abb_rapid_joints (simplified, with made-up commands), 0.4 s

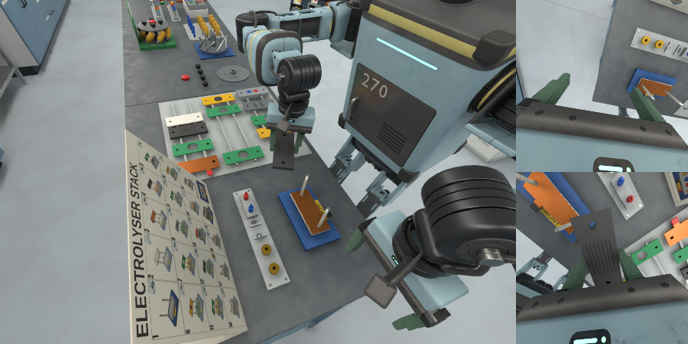R joints 97 20 -83 106 86 -96 30, 401 -35 168, 1 1 -100, 83 -56 0, 55. L joints 120 57 -102 99 99 -91 34, 475 336 226, 0 0 -100, -13 -99 0, 110. Torso joints 495. Base. Camera 713 333 619, -35 -54 -76, -88 48 6
T_ROB_R: MoveAbsJ [97.5,20.2,-82.9,106.2,85.9,-96.0,29.7], v10, fine, tool0;
T_ROB_R: g_MoveTo 55.5;
T_ROB_L: MoveAbsJ [120.1,56.8,-102.2,98.7,99.3,-90.8,33.5], v10, fine, tool0;
T_ROB_L: g_MoveTo 110.0;
Set_torso [494.9];
Set_base [0.0,0.0,0.0];

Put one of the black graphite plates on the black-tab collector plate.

T_ROB_R: MoveAbsJ [98.2,8.3,-83.7,97.9,85.9,-95.9,15.5], v200, fine, tool0;
T_ROB_R: g_MoveTo 51.7;
Set_base [0.0,-0.2,0.0];
